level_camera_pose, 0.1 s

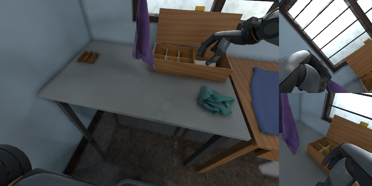R 266 280 436, -38 93 -3, -15 -3 99, 42, tips 17 18 123, 26 76 125, 6 76 125, -13 40 66. L 14 62 500, 3 88 47, -9 47 -88, 0, tips 16 -46 121, 24 -55 124, 6 -48 121, -14 -43 57. Base. Head 12 49. Camera 508, 0 75 66, 100 0 0
R566570359462593497485497599042t500500500i500500500m500500500r500500500 L504516375503588547491547412000t500500500i500500500m500500500r500500500 B500500500 E500500

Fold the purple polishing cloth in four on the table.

R559569360454589499495499600041m500499500r500501501 L503516376499588547498547412000t504481491i499513494m500505497 E500499
